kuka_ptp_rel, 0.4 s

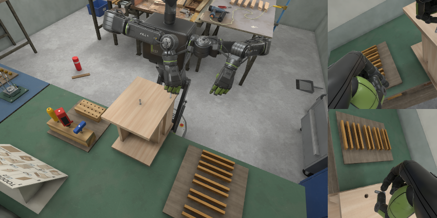R joints 120 -7 -93 82 97 -70 44, 396 186 1162, -3 -17 -99, 69 71 -14, 0, tips 18 37 107, 19 56 107, 6 44 67, -10 42 60, -21 40 54. L joints 77 113 -50 134 104 -68 35, 307 364 1157, 3 -22 -97, -100 -7 -1, 0, tips 21 -44 80, 18 -48 125, 7 -44 74, -10 -40 67, -22 -39 59. Torso joints 459. Base. Camera 995 379 1778, -60 -22 -77, -41 91 6

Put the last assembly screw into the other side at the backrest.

R: PTP_REL {A1 -2.40, A2 -1.23, A3 1.32, A4 -4.78, A5 4.68, A6 -3.48, A7 -4.16}
R: GRIP(0.2)
